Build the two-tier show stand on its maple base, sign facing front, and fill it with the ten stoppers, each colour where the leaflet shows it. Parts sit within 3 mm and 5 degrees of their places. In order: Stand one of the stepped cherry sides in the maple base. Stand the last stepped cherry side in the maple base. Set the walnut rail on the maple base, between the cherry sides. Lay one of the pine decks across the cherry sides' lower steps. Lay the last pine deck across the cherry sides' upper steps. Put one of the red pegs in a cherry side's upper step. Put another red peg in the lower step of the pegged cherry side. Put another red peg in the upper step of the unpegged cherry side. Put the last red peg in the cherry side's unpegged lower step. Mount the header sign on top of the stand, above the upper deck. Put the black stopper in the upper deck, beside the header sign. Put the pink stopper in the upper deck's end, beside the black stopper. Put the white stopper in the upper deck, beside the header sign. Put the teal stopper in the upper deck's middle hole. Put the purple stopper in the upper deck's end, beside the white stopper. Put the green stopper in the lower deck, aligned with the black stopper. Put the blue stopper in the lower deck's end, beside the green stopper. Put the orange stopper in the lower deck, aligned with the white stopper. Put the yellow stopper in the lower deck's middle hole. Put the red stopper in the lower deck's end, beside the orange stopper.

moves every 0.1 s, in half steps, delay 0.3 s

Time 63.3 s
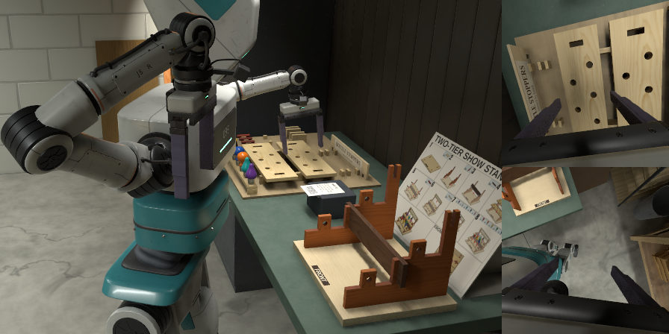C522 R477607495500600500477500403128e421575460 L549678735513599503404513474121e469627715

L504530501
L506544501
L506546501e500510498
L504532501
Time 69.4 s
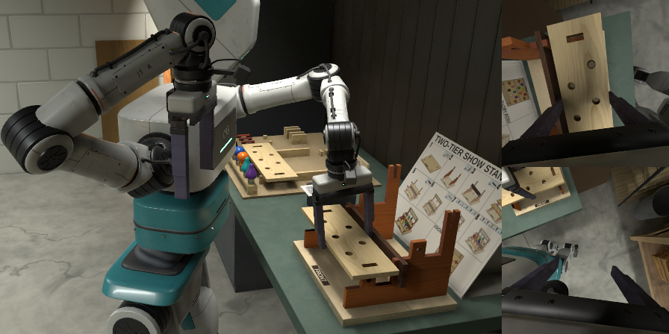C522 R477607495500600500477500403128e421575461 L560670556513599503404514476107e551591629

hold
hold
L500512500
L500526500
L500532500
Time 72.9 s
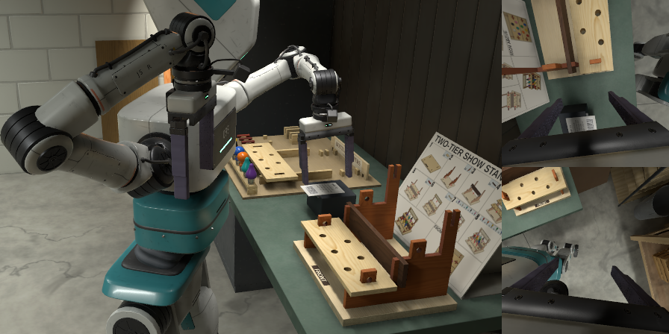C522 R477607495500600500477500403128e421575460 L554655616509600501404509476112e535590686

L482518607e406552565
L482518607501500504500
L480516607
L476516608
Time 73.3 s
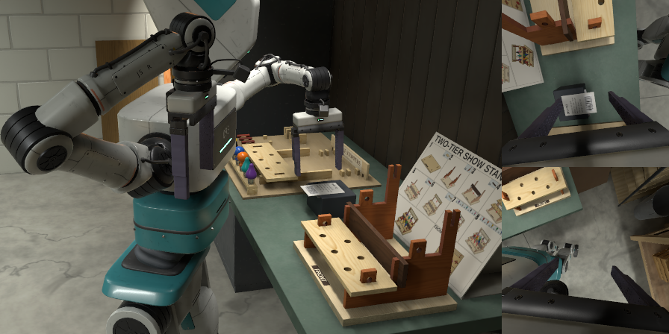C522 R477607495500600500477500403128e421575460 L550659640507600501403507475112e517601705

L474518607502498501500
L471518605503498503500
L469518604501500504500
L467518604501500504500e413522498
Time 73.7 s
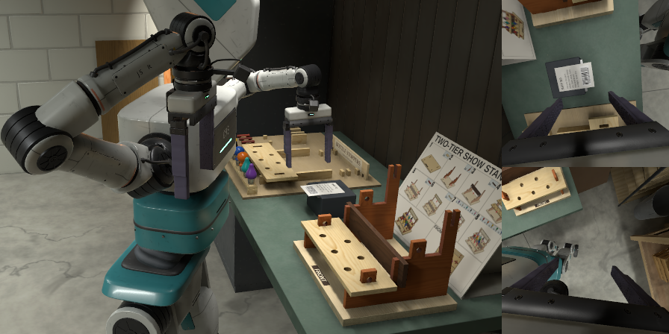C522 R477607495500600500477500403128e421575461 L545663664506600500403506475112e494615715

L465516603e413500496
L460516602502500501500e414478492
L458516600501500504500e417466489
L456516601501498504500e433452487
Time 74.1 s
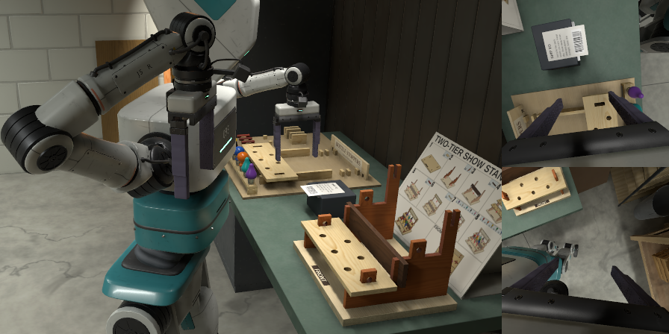C522 R477607495500600500477500403128e421575460 L538667687503600499403503475112e473623716

L451516598501498504500e441456485
L448516594e446482482
L454520583e457496483
L462526565e466504485
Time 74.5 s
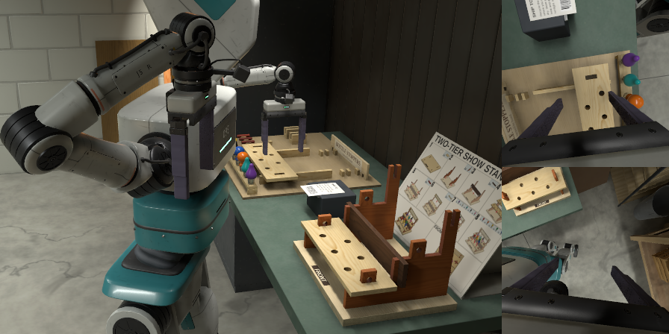C522 R477607495500600500477500403128e421575460 L529670706501600499403501474112e455616714

L474520539e482502492
L492510516e491502496
hold
hold
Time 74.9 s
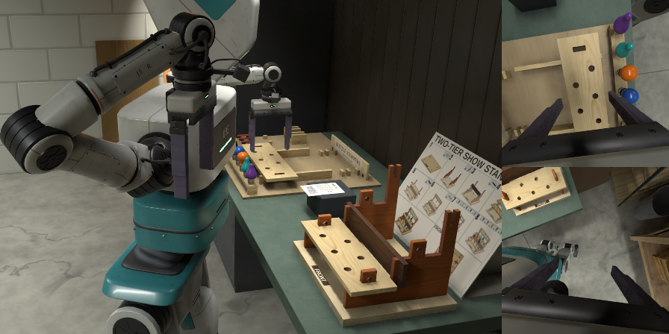C522 R477607495500600500477500403128e421575460 L518675725500600499403500474112e445614710

hold
hold
L500520500500500500508
L500542498
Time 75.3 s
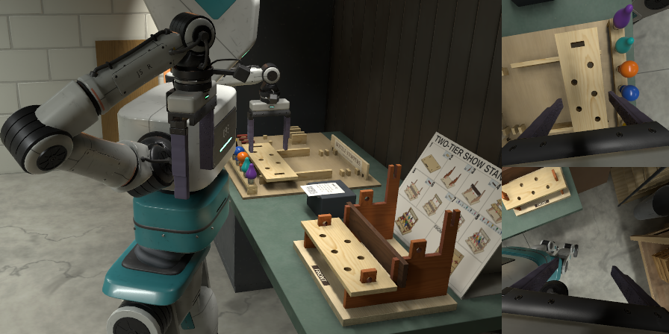C522 R477607495500600500477500403128e421575460 L518676726500600499403500474112e445614710

L500548500
L500540500502500500500
L500524500
hold
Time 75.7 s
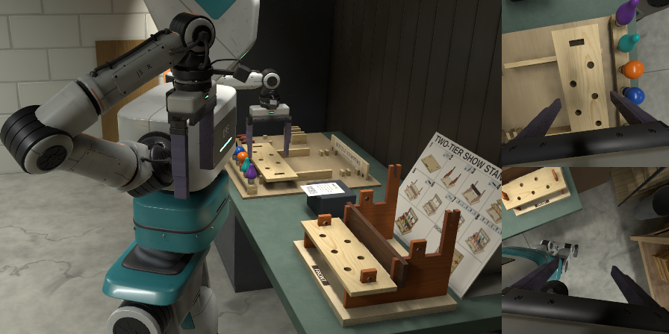C522 R477607495500600500477500403128e421575460 L518682726500600499403500474120e444615710

L500500500
hold
L500500500500500500460
L500500500500500500460
L500500500500500500460
L500500500500500500460
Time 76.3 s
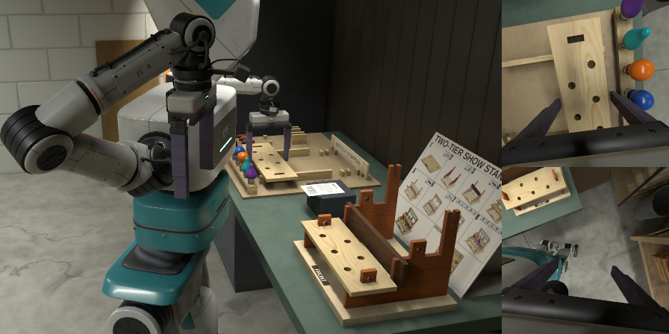C522 R477607495500600500477500403128e421575460 L518686726500600500403500474120e444615710

L500500500500500500490
L500500500500500500490
L501494498500500500490
L504472493e502500501
L510448483e509498504
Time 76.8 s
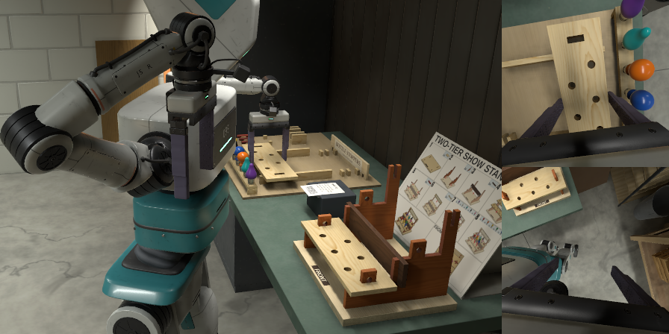C522 R477607495500600500477500403128e421575460 L518686726500600500403500474107e444615710

L524444455e518498508
L538452427
L543462414
L540466410
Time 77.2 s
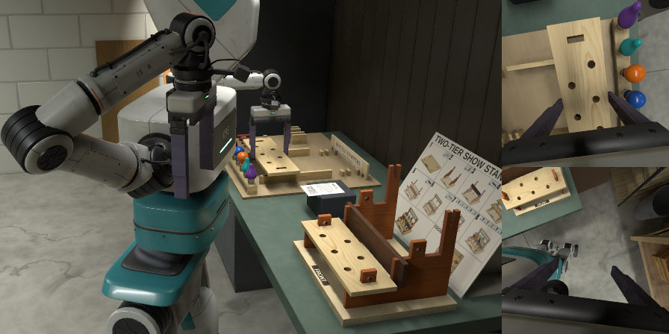C522 R477607495500600500477500403128e420575461 L520679723500600500403501474107e445615710

L538468409e549500517
L535470405e558502517
L533470404e567500515
L531470404498502499500e575496513
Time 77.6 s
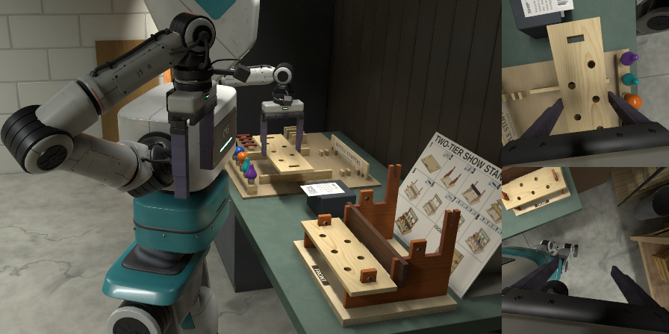C522 R477607495500600500477500403128e421575460 L529670704500600501403500474107e453613713

L528470403e580496508
L524470402
L524468402
L525470404500500500500
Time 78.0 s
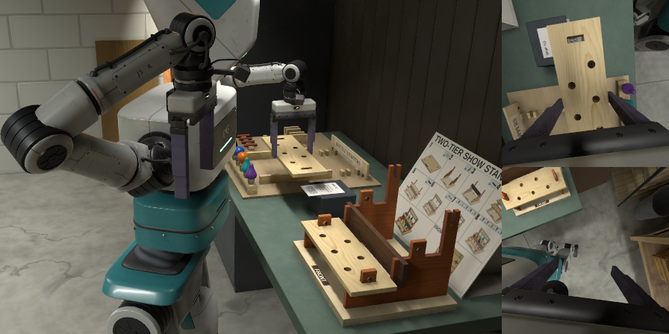C522 R477607495500600500477500403128e421575460 L536664683501600501403501474107e468613716

L524470402
L522470402
L524472402499502496500
L524474402
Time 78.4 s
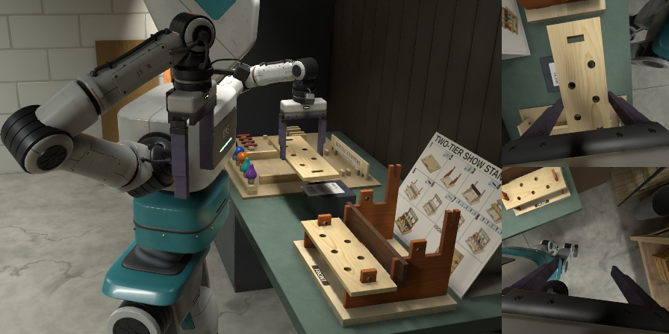C522 R477607495500600500477500403128e421575460 L541657661501600501403502474107e491611716

L526478401500502498500e601480439
L526484399
L528492399
L529498399e574478421
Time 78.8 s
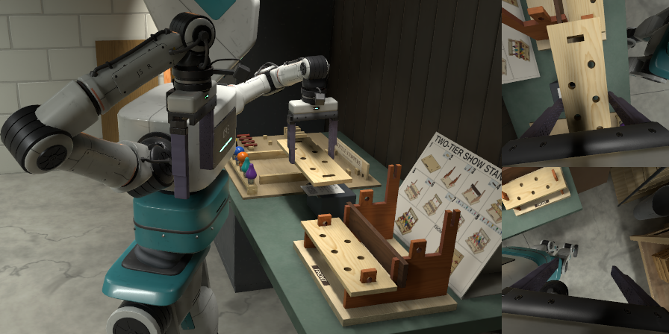C522 R477607495500600499477500403128e421575460 L547651639503600502403503475107e517609706

L532498400e560468422
L537496403e553476420
L539498404e548486415
L543500404e541486412
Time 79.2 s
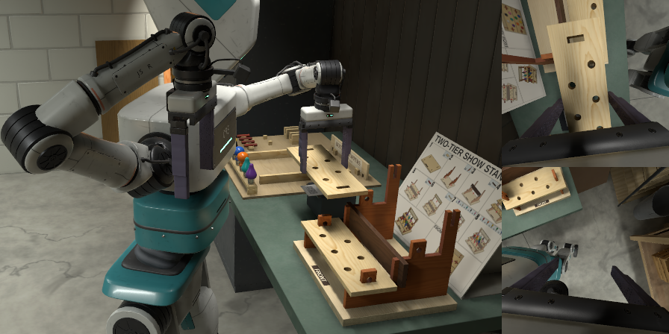C522 R477607495500600499477500403128e420575461 L553650617503600502403503476107e537604689

L548500407
L550498408
L555498411
L562498413
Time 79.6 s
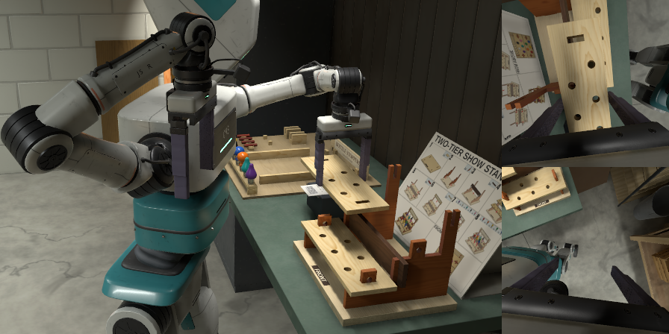C522 R477607495500600499477500403128e420575461 L562649595502600502403503476107e548599669

L567500418
L568502424
L558508441
L546512458
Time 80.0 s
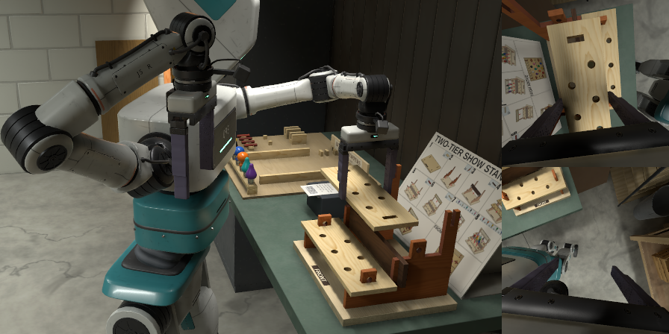C522 R477607495500600499477500403128e420575461 L575649575502600502403502476107e553598647

L526508479
hold
L503498503
hold
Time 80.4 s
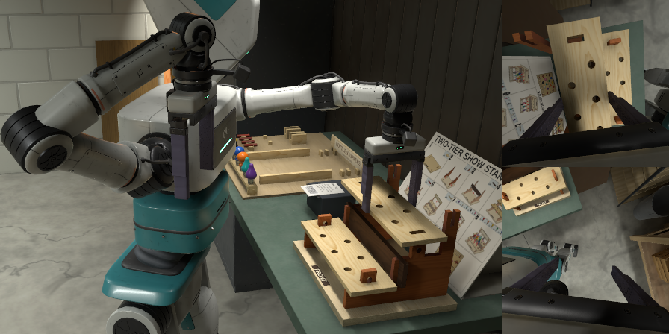C522 R477607495500600499477500403128e420575461 L585651563502600502403503476107e553599630

hold
hold
L500504502499500502500
L500508500497500507500
L502510500
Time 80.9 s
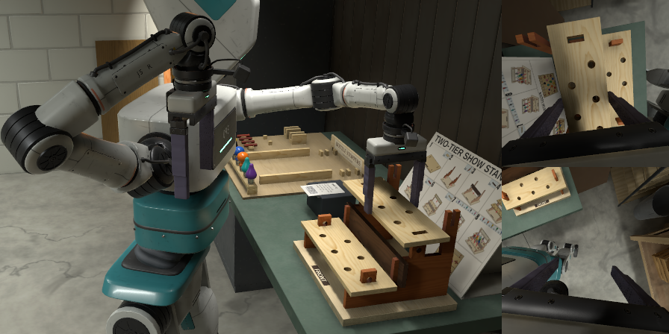C522 R477607495500600500477500403128e421575460 L586651563503600501403503476107e553599629

L500510500
L500510500
L500510500
L500506500
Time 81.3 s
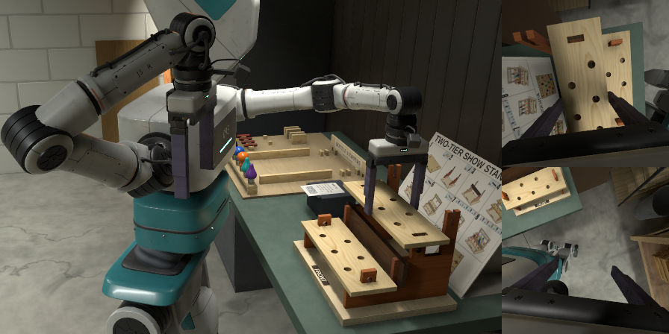C522 R477607495500600500477500403128e421575460 L586652563500600500403500476107e553600629

hold
hold
L500514500
L500528500e501508506
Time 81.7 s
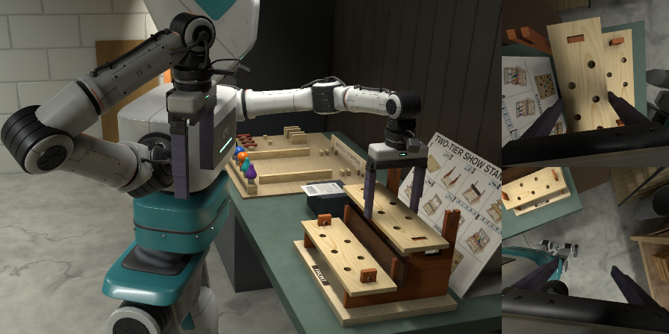C522 R477607495500600500477500403128e421575460 L586655563500600500403500476107e553601629

L500532500
L500526500
L500520500
L500514502
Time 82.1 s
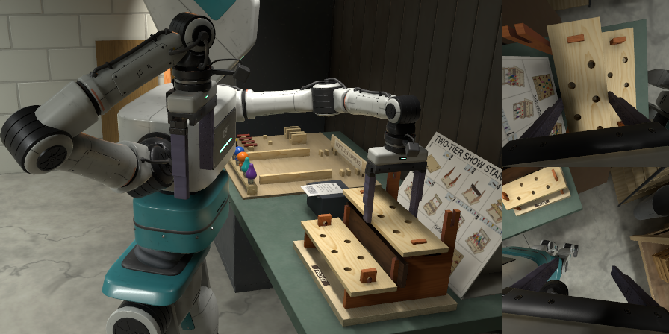C522 R477607495500600500477500403128e421575460 L586658563500600500403500476107e554603630

hold
L500502500
hold
hold
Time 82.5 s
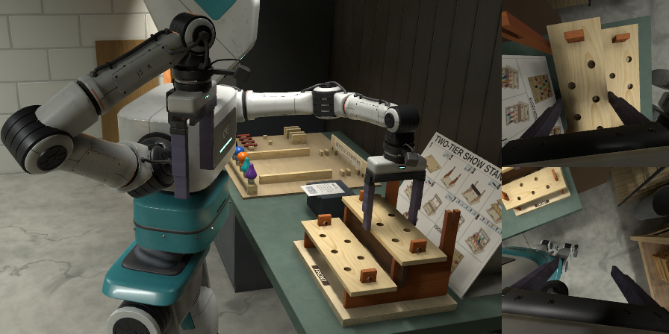C522 R477607495500600500477500403128e421575460 L586663563500600500403500476107e554605630

L500502500500500500510
L500502500500500500508
hold
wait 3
L499484502
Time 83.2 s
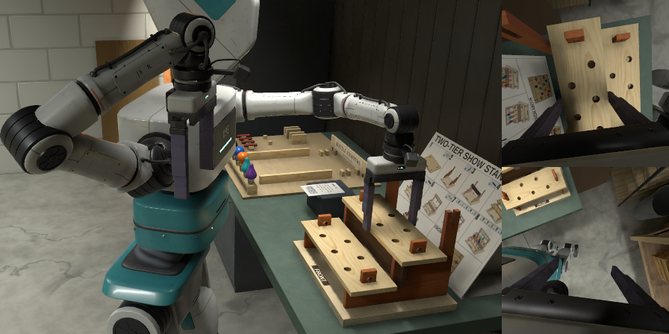C522 R477607495500600500477500403128e421575460 L586663563500600500403500476114e554605630

L494456508500498500500
L477444526498494500500
L456454556498486500500
L442470577498480500500e497486599
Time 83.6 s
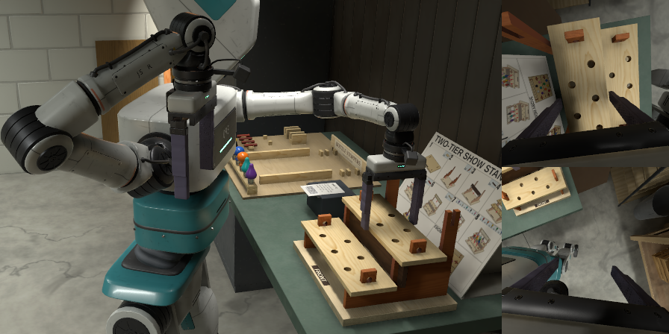C522 R477607495500600500477500403128e421575460 L586662563500600500403500476115e554604631

L438480587498480500500e490488605
L441488590498480500500
L444494595498478500500
L449502598499478502500
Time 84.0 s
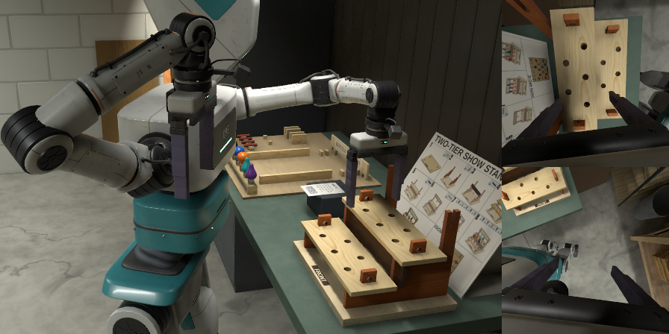C522 R477607495500600500477500403128e421575460 L576652577502600498407501465115e554600645

L454510599499478502500
L458514600499478502500
L462516601500478502500
L465518603500478500500
